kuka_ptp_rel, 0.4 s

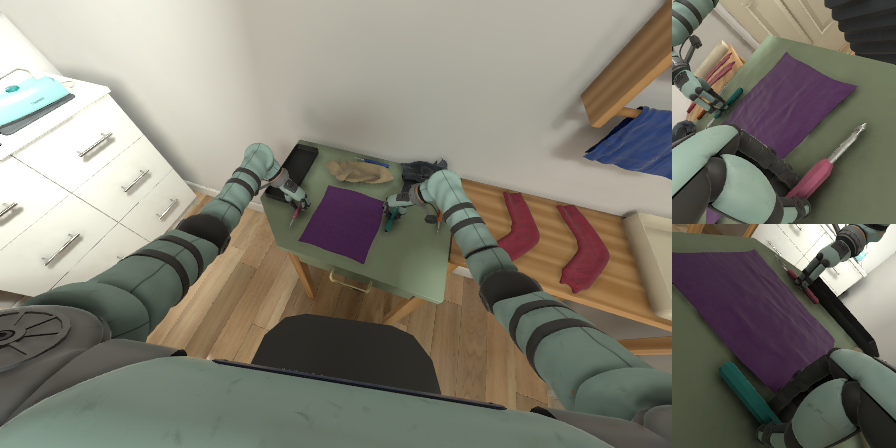R joints 40 15 -17 60 82 -84 -39, 537 -111 777, -1 0 -100, 25 97 0, 9, tips 13 25 105, 17 47 105, 3 46 106. L joints 47 19 -8 42 95 -108 -65, 529 199 777, 0 0 -100, 19 98 0, 9, tips 13 -27 105, 18 -48 106, 3 -48 106. Torso joints 285. Base. Camera 109 10 1398, 51 8 -85, 13 -99 -1

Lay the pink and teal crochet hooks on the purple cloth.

R: PTP_REL {A1 -3.27, A2 0.77, A3 0.26, A4 12.02, A5 -4.76, A6 -1.80, A7 15.08}
R: GRIP(0.0)
L: PTP_REL {A1 -5.26, A2 2.79, A3 0.85, A4 15.58, A5 3.47, A6 -3.02, A7 14.92}
L: GRIP(0.0)
